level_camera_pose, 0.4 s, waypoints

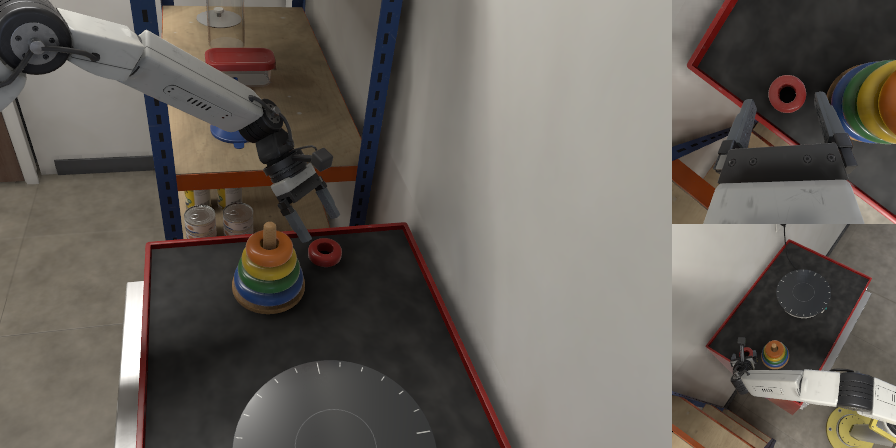R 27 605 693, 56 73 -40, -59 0 -81, 68. Camera 670, 6 66 75, 100 -9 0
R507651423556573460441500419068

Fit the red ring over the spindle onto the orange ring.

R510663420554573458439499420068
